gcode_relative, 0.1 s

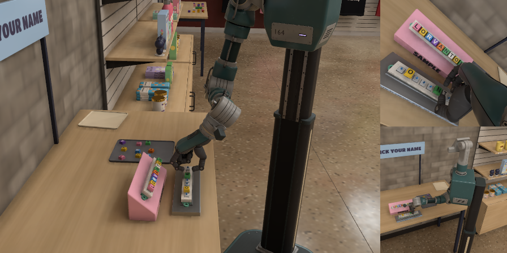R 450 -134 53, 0 0 -100, 54 -84 0, 11, tips 18 29 106, 18 65 108, 6 44 67, -10 41 59, -22 41 54. Base. Camera 1329 456 678, -76 -51 -41, -56 83 2

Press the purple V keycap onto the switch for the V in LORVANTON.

G91 G1 X-18.9 Y-16.5 Z2.4 A0.1 B0.0 C-5.7 S10.9
M100 (middle) 0.0 -0.8 3.9
M100 (ring) 0.0 -0.4 1.0
M100 (little) -1.0 0.7 -0.6
